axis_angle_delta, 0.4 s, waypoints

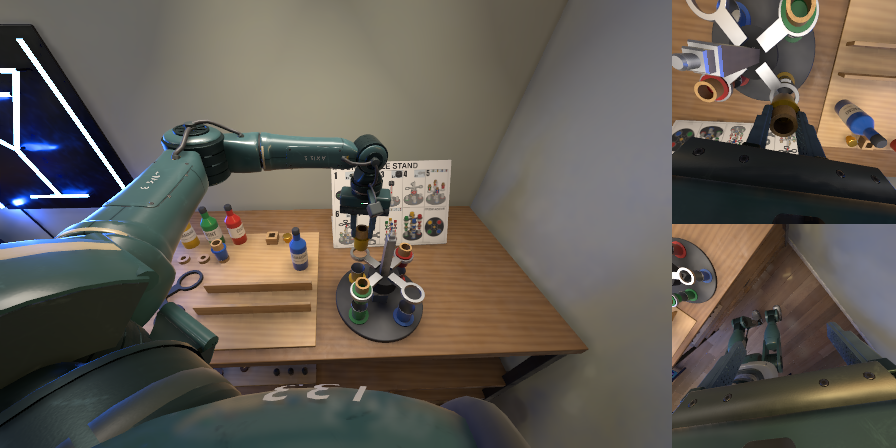R 310 -278 460, 0 0 -100, 0 -100 0, 110. L 507 198 209, 0 -1 -100, -39 92 -1, 31. Base. Head 30 40. Camera 103 43 597, 66 38 -64, 50 -87 0

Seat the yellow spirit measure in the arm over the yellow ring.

right position: 0.0 0.0 0.0
left position: -0.3 0.1 -0.2; rotation: -0.02 0.91 -0.42 0.1; gripper: 2.6
base: 0.0 0.0 0.0
head: -0.1 0.0
